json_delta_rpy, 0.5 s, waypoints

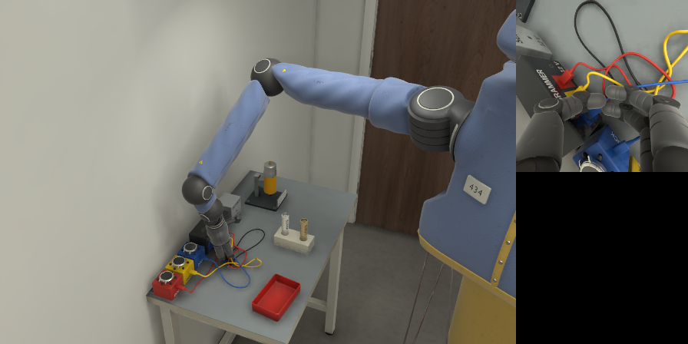R 393 -772 33, -30 -29 -91, 29 88 -37, 0, tips 0 -5 158, 15 14 159, -15 11 159. Base. Camera 1133 431 1243, -50 -67 -54, -79 61 -2

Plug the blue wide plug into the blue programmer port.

{"arm": {"position": {"x": 2.7, "y": -5.8, "z": 0.0}, "rotation": {"roll": -2.2, "pitch": -2.3, "yaw": -2.2}, "thumb": {"thumb_x": 0.0, "thumb_y": 0.6, "thumb_z": -0.7}, "index": {"index_x": 0.0, "index_y": 0.0, "index_z": 0.1}, "middle": {"middle_x": 0.0, "middle_y": -3.4, "middle_z": -1.2}}}
